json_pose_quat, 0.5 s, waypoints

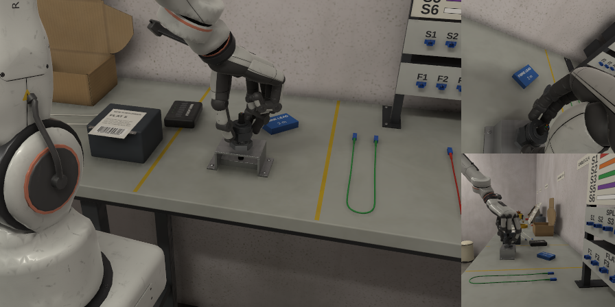R 547 -94 947, 0 -1 -100, 90 -43 0, 40, tips 22 36 176, 34 97 178, 9 97 178, -14 57 94, -30 55 85. Camera -302 -378 1418, 81 29 -51, 34 -94 0
{"arm": {"position": [0.547, -0.094, 0.947], "rotation": [0.002, 0.846, 0.533, -0.004], "gripper": 0.040, "thumb": [0.022, 0.036, 0.176], "index": [0.034, 0.097, 0.178], "middle": [0.009, 0.097, 0.178], "ring": [-0.014, 0.057, 0.094], "little": [-0.030, 0.055, 0.085]}}

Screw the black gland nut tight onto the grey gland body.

{"arm": {"position": [0.548, -0.094, 0.948], "rotation": [0.000, 0.848, 0.530, -0.002], "gripper": 0.019, "thumb": [0.024, 0.065, 0.168], "index": [0.032, 0.080, 0.174], "middle": [0.009, 0.081, 0.173], "ring": [-0.014, 0.057, 0.090], "little": [-0.029, 0.056, 0.080]}}
